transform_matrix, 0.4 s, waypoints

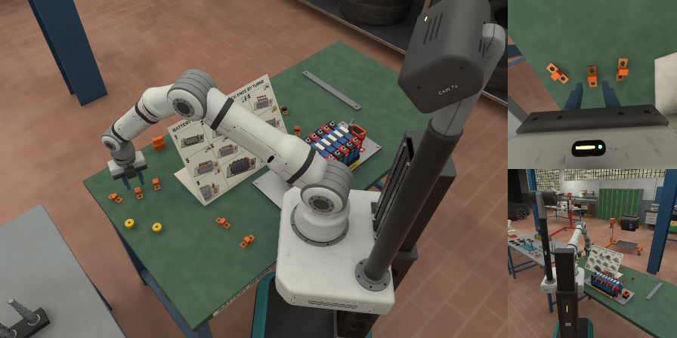R 677 -153 59, 0 0 -100, -84 -54 0, 36. Base. Camera 167 630 1117, 8 -64 -76, -99 -11 -1
matrix: 0.544 -0.839 -0.004 0.677 -0.839 -0.544 0.004 -0.153 -0.006 0.002 -1.000 0.059; gripper: 0.036
base: 0.000 0.000 0.000

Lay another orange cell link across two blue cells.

matrix: 0.543 -0.840 -0.002 0.677 -0.840 -0.543 0.003 -0.153 -0.003 0.000 -1.000 0.015
